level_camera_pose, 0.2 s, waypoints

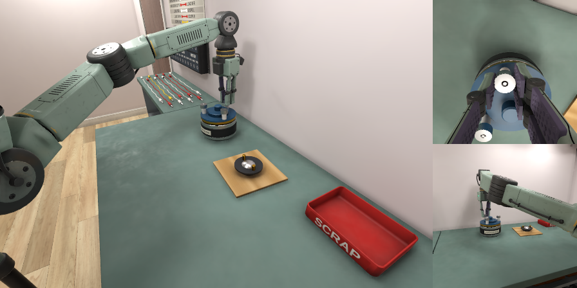R 26 281 752, 0 100 0, 68 0 -74, 23. Base. Camera 403, -2 54 84, 100 4 0
R506570438500600500568500426023 B500500500

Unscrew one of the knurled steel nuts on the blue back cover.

R507570438500600500594500466012
